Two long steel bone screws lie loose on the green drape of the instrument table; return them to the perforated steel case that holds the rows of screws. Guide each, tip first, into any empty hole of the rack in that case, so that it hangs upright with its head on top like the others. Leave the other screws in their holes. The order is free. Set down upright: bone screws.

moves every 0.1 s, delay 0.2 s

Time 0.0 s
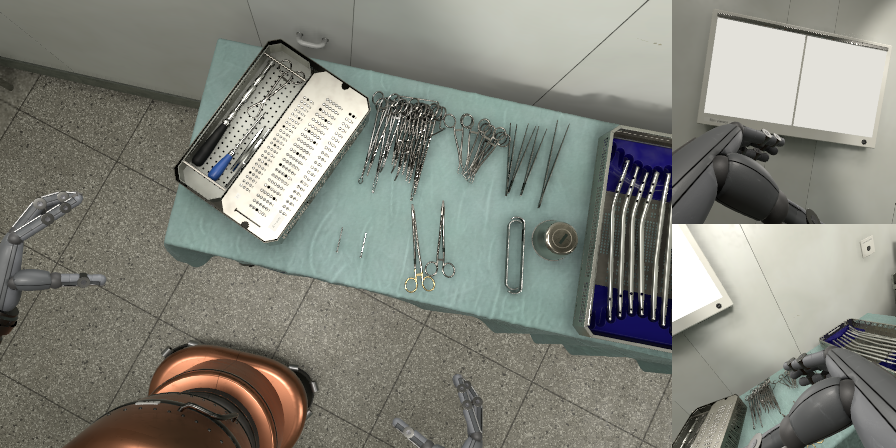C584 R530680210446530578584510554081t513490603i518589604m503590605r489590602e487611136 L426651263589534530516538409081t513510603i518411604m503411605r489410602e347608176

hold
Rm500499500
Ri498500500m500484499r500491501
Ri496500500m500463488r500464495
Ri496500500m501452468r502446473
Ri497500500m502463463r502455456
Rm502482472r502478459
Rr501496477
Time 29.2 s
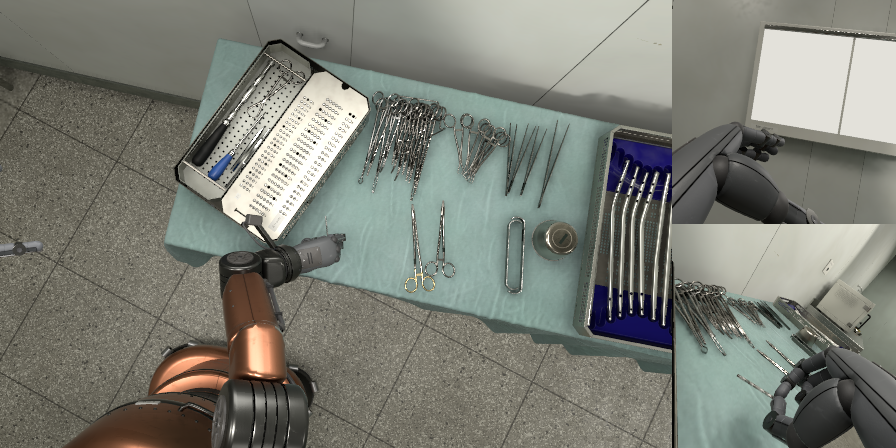C584 R496748271524593527595473511000t515531590i517543591m506537557r492535551e478653210 L405651272581534547534538414081t513510603i518411604m503411605r489410602e343609171

R488483510487490491500
R487485510487490491500
R487487511487490490500
R487488511487490490500
R487490511486489491500
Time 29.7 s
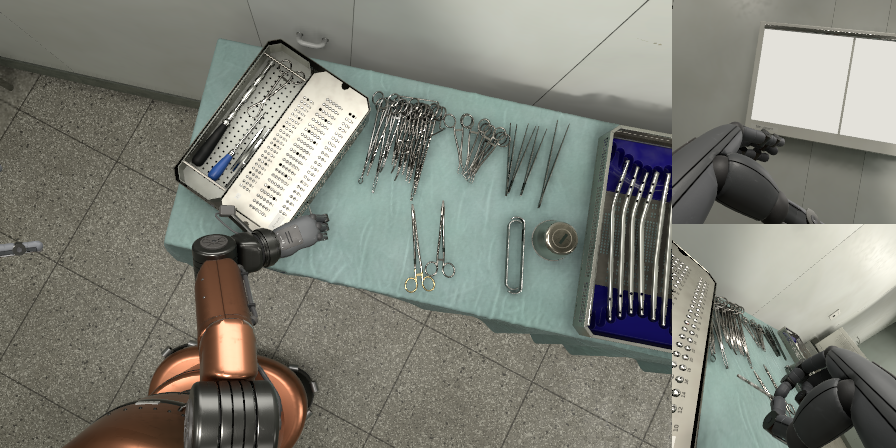C584 R491739276537592510585462537000t515531590i517543591m506537557r492535551e470650211 L405651272581534547534538414081t513510603i518411604m503411605r489410602e343609171

R486491511486489491500
R486492511487490491500
R487494511487490491500
R487496511487490490500
R487497510487490490500
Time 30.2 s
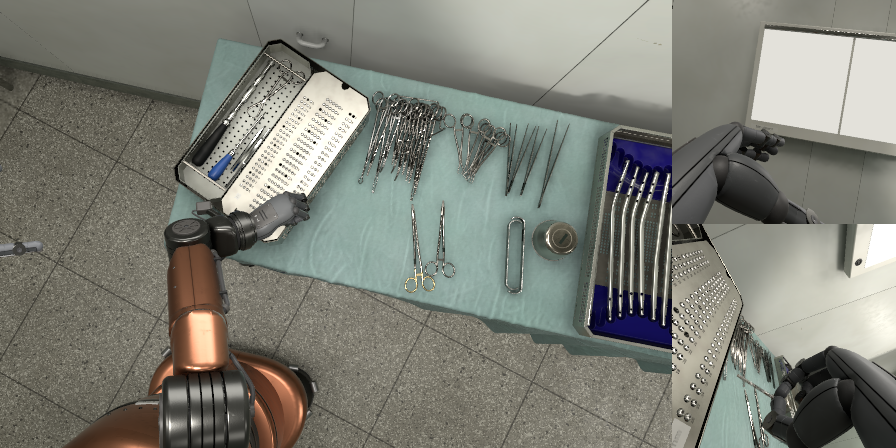C584 R484734282553585497568460562000t515531590i517543591m506537557r492535551e463651213 L405651272581534547534538414081t513510603i518411604m503411605r489410602e343609171

R487498510487489491500
R488499509487489491500
R489499509487490491500
R489501508487490491500
R490502507487490491500
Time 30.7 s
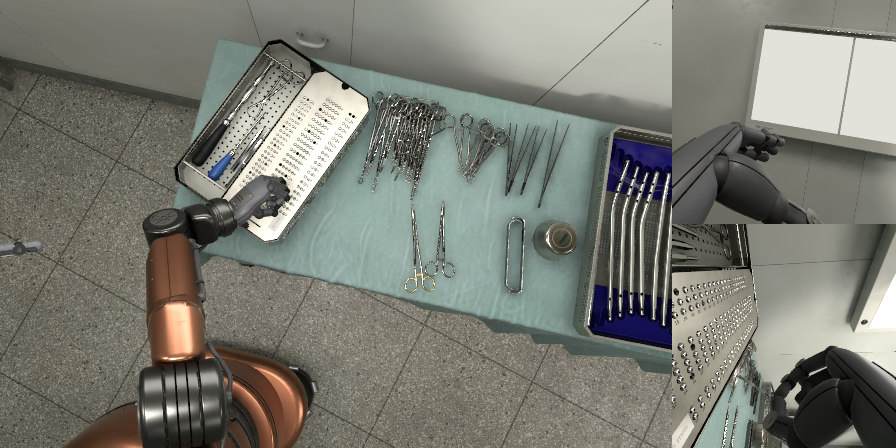C584 R477732287569571489546467582000t515531590i517543591m506537557r492535551e455655215 L405651272581534547534538414081t513510603i518411604m503411605r489410602e343609171

R491503507487489491500
R493503506487489490500
R494504504488490490500
R495504503489491492500
R496504502491493494500
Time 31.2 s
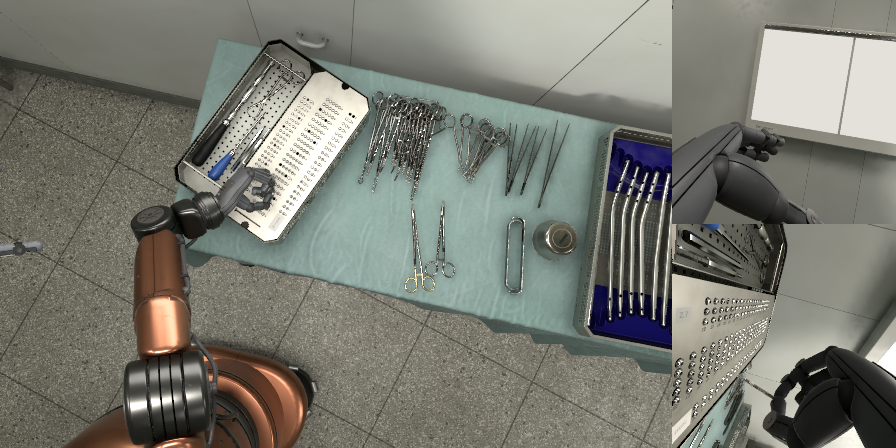C584 R473733290584554489524482596000t515531590i517543591m506537557r492535551e450660217 L405651272581534547534538414081t513510603i518411604m503411605r489410602e343609171

R498504501493495495500
R499503500495496497500
R500502500
hold
R500500500500500500500
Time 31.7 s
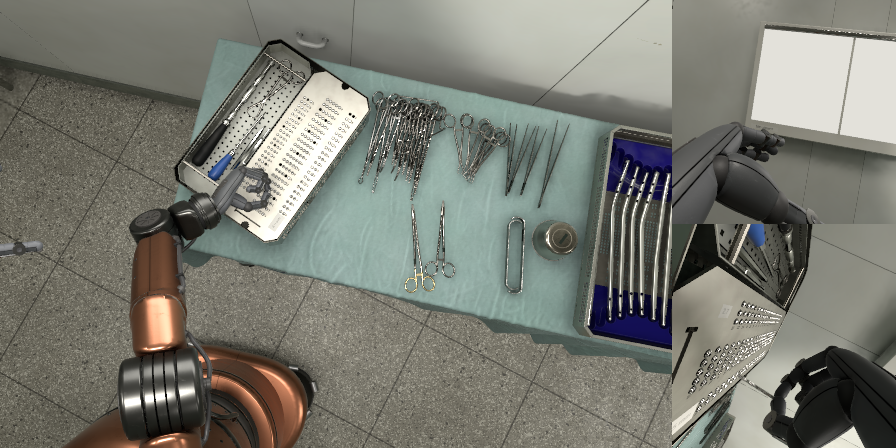C584 R471735291589544492512494599000t515531590i517543591m506537557r492535551e448662217 L405651272581534547534538414081t513510603i518411604m503411605r489410602e343609171

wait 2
R500501499499500497500
R500504498498500495500
R500505499498500494500
R500505499498500495500
R500503499499500497500
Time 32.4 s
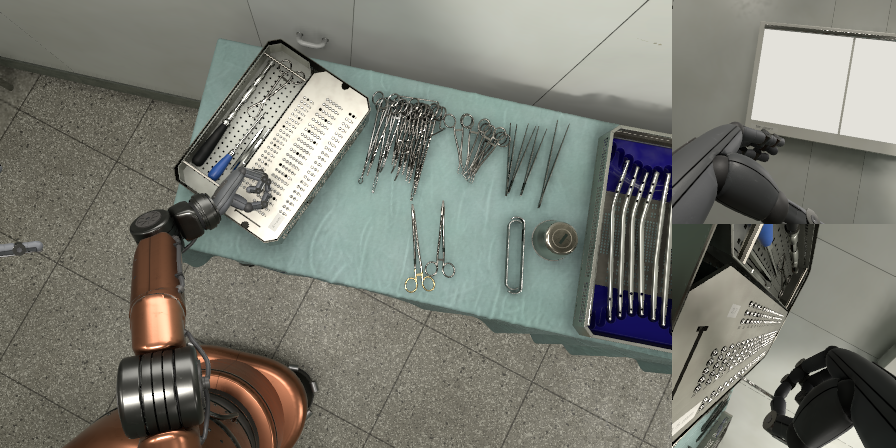C584 R471736291591540491512495599000t515531590i517543591m506537557r492535551e447664218 L405651272581534547534538414081t513510603i518411604m503411605r489410602e343609171

hold
hold
hold
R500501500500500499500
R500503500
R500504500501500499500
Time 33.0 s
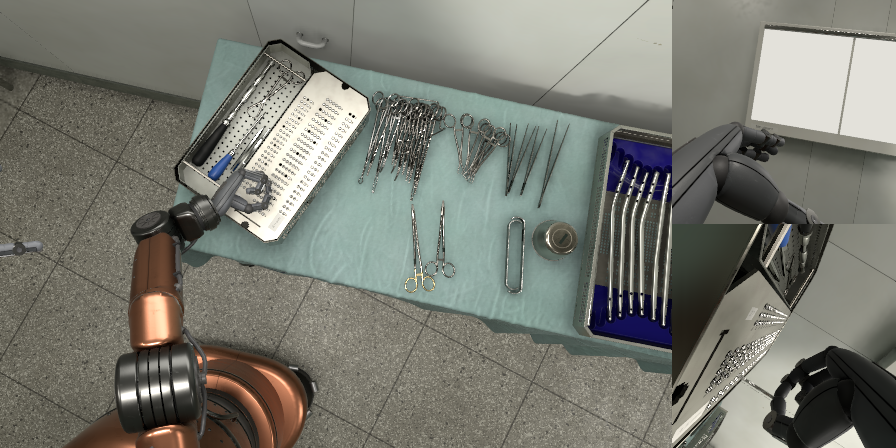C584 R471737291593536491511496599000t515531590i517543591m506537557r492535551e445666218 L405651272581534547534538414081t513510603i518411604m503411605r489410602e343609171

R500505500
R500505500
R500505500
R500505499
R500506499
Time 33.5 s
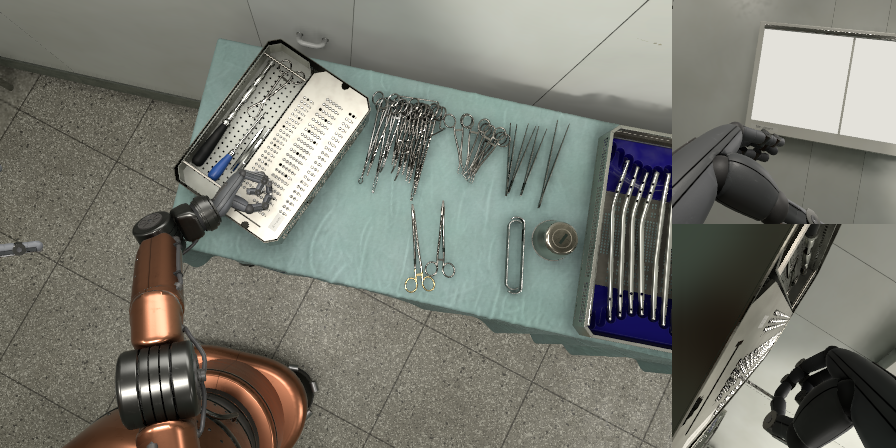C584 R471739291594534491511495599000t515531590i517543591m506537557r492535551e444669219 L405651272581534547534538414081t513510603i518411604m503411605r489410602e343609171

R500506500
R500505500
R501505500
R501505499
R500505499
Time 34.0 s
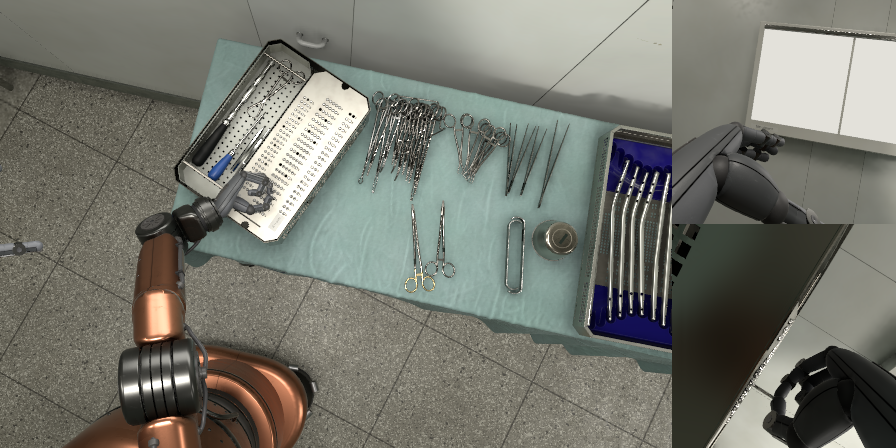C584 R471742291593534491511495599000t515531590i517543591m506537557r492535551e444671219 L405651272581534547534538414081t513510603i518411604m503411605r489410602e343609171

R500506500
R500506500
R500505500
R500503500
R500503499
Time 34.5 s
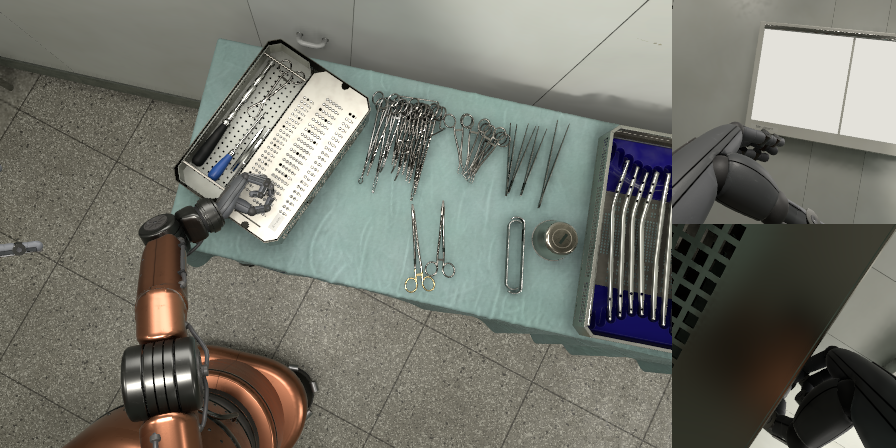C584 R471746291593534491511495599000t515531590i517543591m506537557r492535551e444674220 L405651272581534547534538414081t513510603i518411604m503411605r489410602e343609171

R500502499
hold
hold
Rt500501500i500498499
Rt500501500i500499500
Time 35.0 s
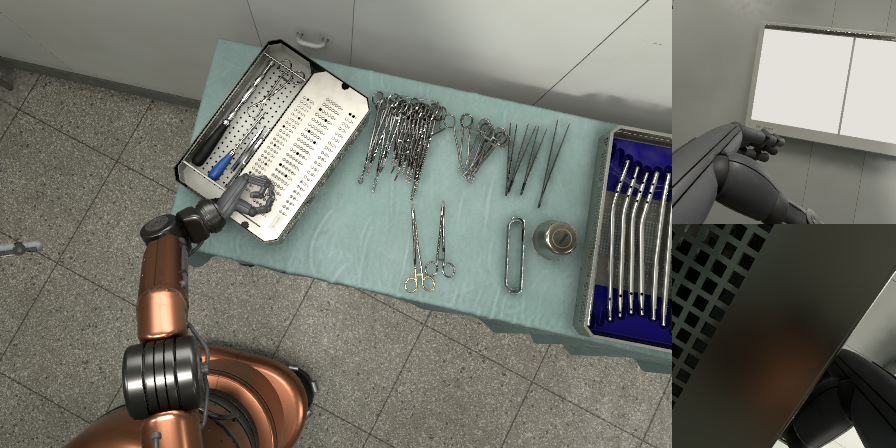C584 R472747291593534491511495599000t515531590i517543591m506537557r492535551e444675220 L405651272581534547534538414081t513510603i518411604m503411605r489410602e343609171

Rt500498500i500502500
Rt500496500i500504500
Rt500492500i499511500m500500501r500500501
Rt499486500i498519500m500499503r500499503
Rt499490500i498516500m500499504r500499503
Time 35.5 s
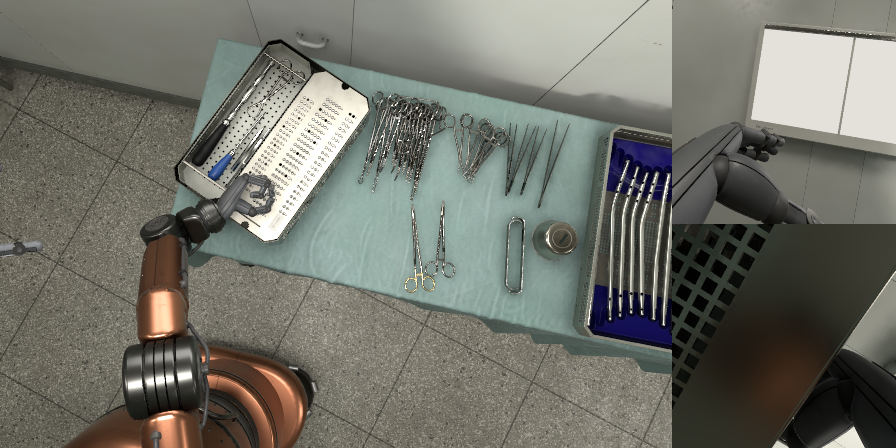C584 R471747291593534491511495599000t515530590i517544591m506537557r492535551e444675220 L405651272581534547534538414081t513510603i518411604m503411605r489410602e343609171

Rt499491501i498510500m500500504r500499503
Rt499496500r500500502
hold
Rr500500501
Rm500500501
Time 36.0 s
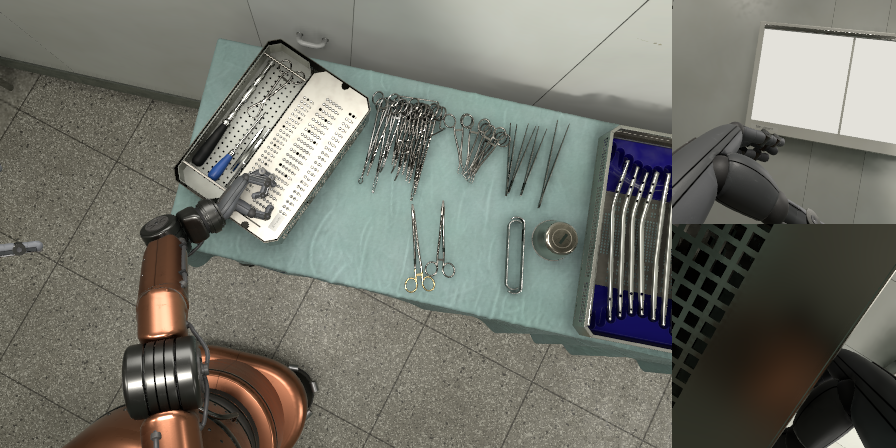C584 R471747291593534491511495599021t514516591i514563591m506537561r492534554e444675220 L405651272581534547534538414081t513510603i518411604m503411605r489410602e343609171

hold
hold
R500498500
R500495500
R500489499
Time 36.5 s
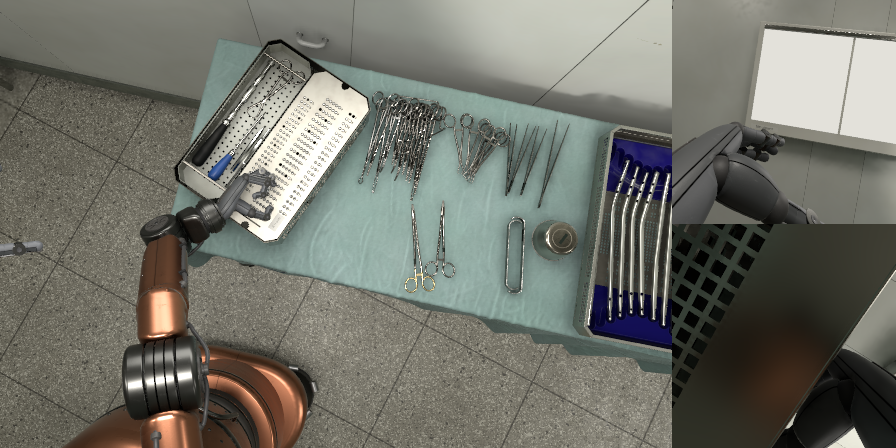C584 R471747291593534491511495599021t513516590i514563591m506537562r492534555e444675220 L405651272581534547534538414081t513510603i518411604m503411605r489410602e343609171

R500481497
R499473494
R498467488
R496463482
R496463474
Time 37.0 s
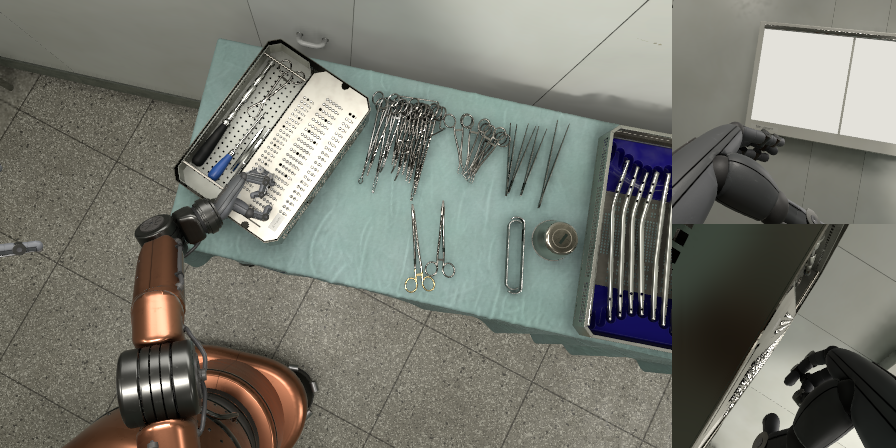C584 R472739290594534491511495599021t513516590i514563591m506537562r492534555e445667218 L405651272581534547534538414081t513510603i518411604m503411605r489410602e343609171

R495466468
R494471463
R494476463
R495482467
R496488473
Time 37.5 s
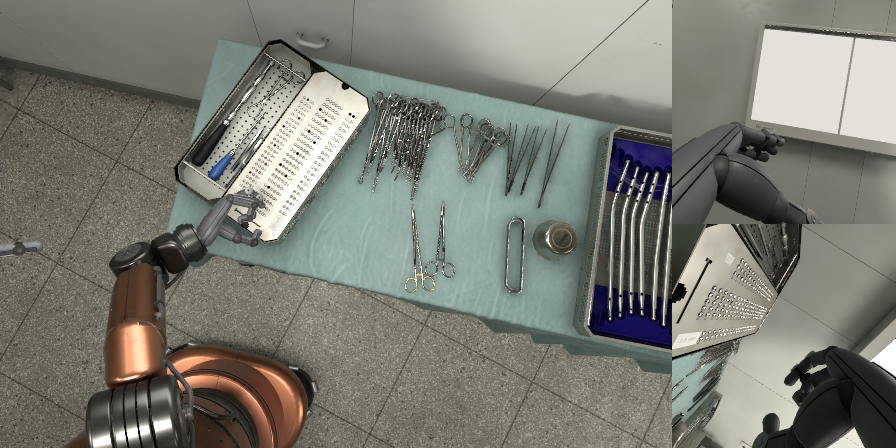C584 R469721275593535491511495599022t513516590i514563591m506537562r492534555e447645210 L405651272581534547534538414081t513510603i518411604m503411605r489410602e343609171

R497492480
R498495487
R499497494
hold
R500500500
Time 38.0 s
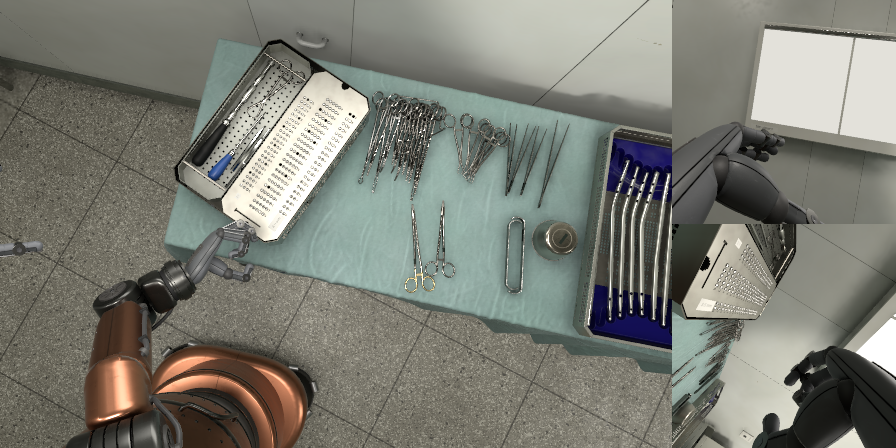C584 R468715262593535491512495599022t513516590i514563591m506537562r492534555e447635204 L405651272581534547534538414081t513510603i518411604m503411605r489410602e343609171

hold
hold
hold
hold
hold
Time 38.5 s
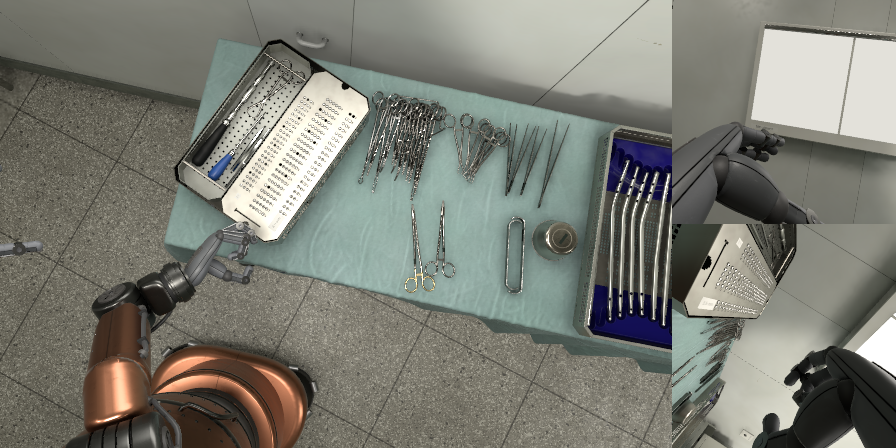C584 R468714261593535491512495599022t513516590i514563591m506537562r492534555e447635203 L405651272581534547534538414081t513510603i518411604m503411605r489410602e343609171

hold
hold
hold
hold
hold
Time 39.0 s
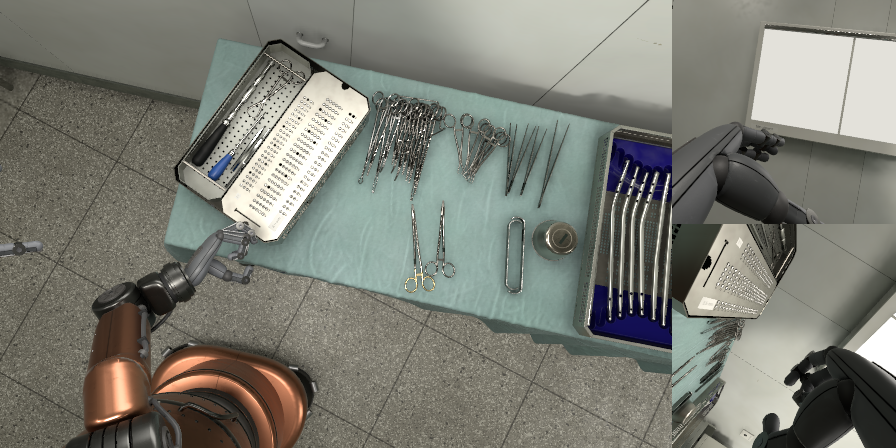C584 R468715261593535491512495599022t513516590i514563591m506537562r492534555e447635204 L405651272581534547534538414081t513510603i518411604m503411605r489410602e343609171

done
